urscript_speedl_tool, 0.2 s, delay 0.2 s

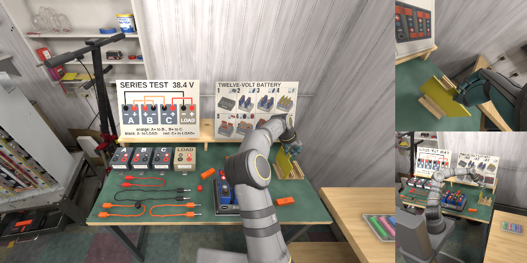R 414 551 489, -1 100 0, 100 1 1, 0, tips 13 33 104, 18 45 105, 3 45 106. Base. Camera 689, 0 65 76, 100 0 0

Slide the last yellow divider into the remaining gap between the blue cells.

speedl(in_tool([-0.037, -0.083, -0.199, 0.00, 0.00, 0.00]), a=5)
rq_move(255)
set_thumb([0.000, 0.000, 0.000])
set_index([0.000, 0.000, 0.000])
set_middle([0.000, 0.000, 0.000])
set_base([0.000, 0.000, 0.00])
